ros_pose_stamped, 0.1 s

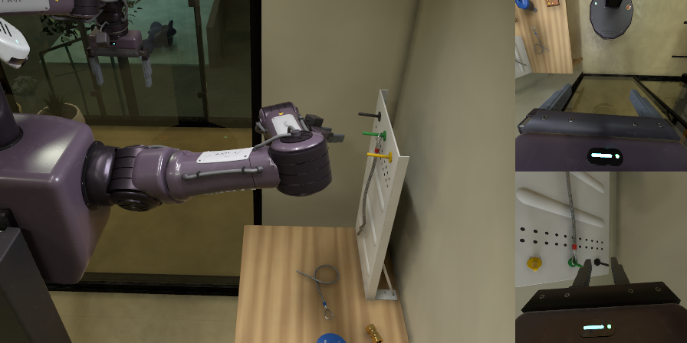R 483 -602 511, 60 -67 -43, 71 70 -9, 36. L 436 -85 674, 0 0 -100, 0 100 0, 110. Camera -574 -514 1267, 76 8 -65, 10 -100 -1
right_pose: {position: {x: 0.4830, y: -0.6022, z: 0.5106}, orientation: {x: 0.306, y: 0.790, z: -0.241, w: 0.474}}
right_gripper: {position: 0.0355}
left_pose: {position: {x: 0.4362, y: -0.0851, z: 0.6735}, orientation: {x: 0.000, y: -1.000, z: -0.001, w: 0.001}}
left_gripper: {position: 0.1100}

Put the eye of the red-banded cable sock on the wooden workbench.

right_pose: {position: {x: 0.4868, y: -0.6093, z: 0.5010}, orientation: {x: 0.348, y: 0.741, z: -0.280, w: 0.501}}
left_pose: {position: {x: 0.4363, y: -0.0851, z: 0.6735}, orientation: {x: 0.000, y: -1.000, z: -0.001, w: 0.000}}
